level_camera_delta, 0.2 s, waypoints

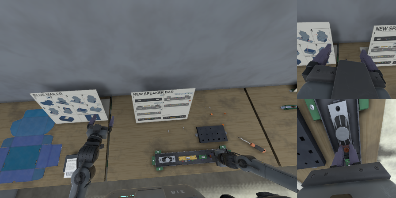R 482 913 -98, 0 100 0, 7 0 -100, 20. L -266 633 135, 0 46 89, 99 15 -8, 94. Base. Head -4 68. Camera 945, 0 93 38, 100 0 0

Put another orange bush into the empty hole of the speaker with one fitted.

R500487500 B500500500
